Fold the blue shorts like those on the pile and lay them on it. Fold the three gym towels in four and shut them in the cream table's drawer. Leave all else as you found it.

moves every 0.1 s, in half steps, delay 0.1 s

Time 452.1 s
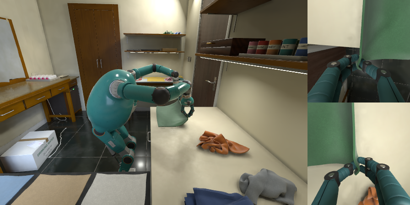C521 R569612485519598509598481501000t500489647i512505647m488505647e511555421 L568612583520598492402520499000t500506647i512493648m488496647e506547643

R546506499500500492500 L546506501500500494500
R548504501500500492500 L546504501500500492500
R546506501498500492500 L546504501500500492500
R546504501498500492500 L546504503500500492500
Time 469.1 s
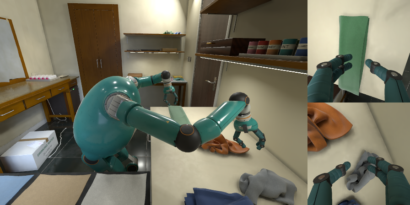C521 R614601382541591493578461451040t500472646i512528647m488528647e529570350 L541600514527596493404526494031t500525645i512477646m488477646e501570584

R504502500512532495500
R504502498512532497500t500503500i500497500m500498500
R504502498514532497500t500515495i500489497m500489497
R504502498514532495500t500499500i500499500m500499500
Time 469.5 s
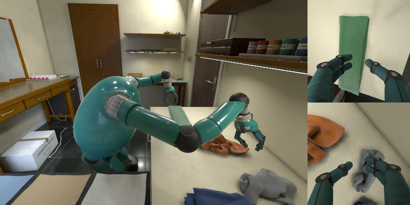C521 R615602382542590491560465428028t500478645i512523646m488523646e529571351 L541600514527596493404526494031t500525645i512477646m488477646e501570584

R504502496512532495500i500502501
R504502498512532497500
R504502498512532497500
R506502498512532495500
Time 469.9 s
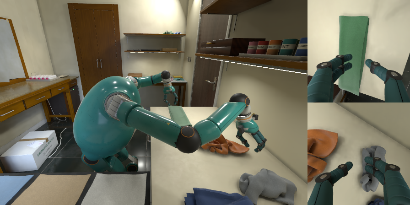C521 R616602382542590490540472412028t500477645i512522647m488522646e530572351 L541600514527596493404526494031t500525645i512477646m488477646e501570584

R504502498512532495500e505514510
R504502498512532497500
R504502498512532497500
R504502498512532497500
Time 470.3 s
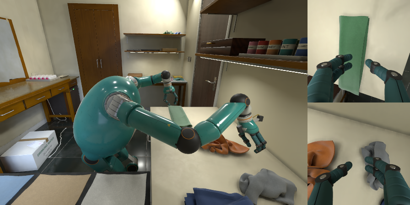C521 R617602381542590489516480403029t500476645i512522647m488522646e530574353 L541600514527596493404526494031t500525645i512477646m488477646e500569584

R504502498514532495500
R504502498514532495500
R504504498512532497500
R504504498512532497500
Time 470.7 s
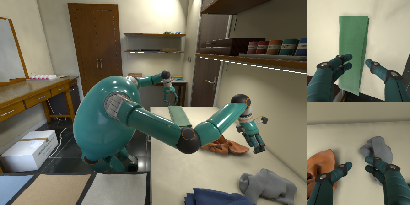C521 R618603381542590488491491401029t500476645i512522647m488522646e531576355 L541600514527596493404526494031t500525645i512477646m488477646e500569584

R506506496514532495500
R506510494514532495500
R506512494514532495500
R506512496515532493500
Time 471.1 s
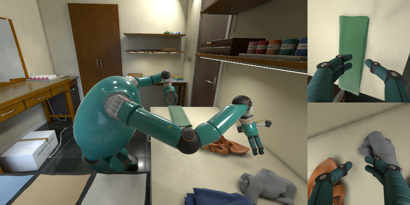C521 R620605380542590487467502406029t500476645i512522647m488522646e532577356 L541600514527596493404526494031t500525645i512477646m488477646e500569584

R506512496513532493500
R506510494512532495500
R506512494514532495500
R506512496514532495500
